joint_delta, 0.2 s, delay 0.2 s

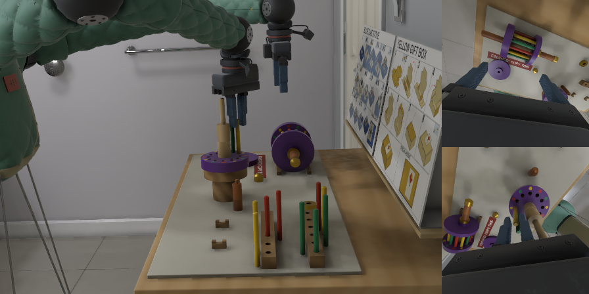R joints 115 43 -116 111 -77 75 -64, 727 -171 196, 0 0 -100, -80 -59 0, 18. L joints 100 28 -94 87 -82 91 -121, 864 57 242, 0 0 -100, 0 -100 0, 110. Torso joints 617. Camera 646 -1591 509, 2 97 -26, 100 -4 -5

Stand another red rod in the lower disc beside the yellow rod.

R504501504499504505499498
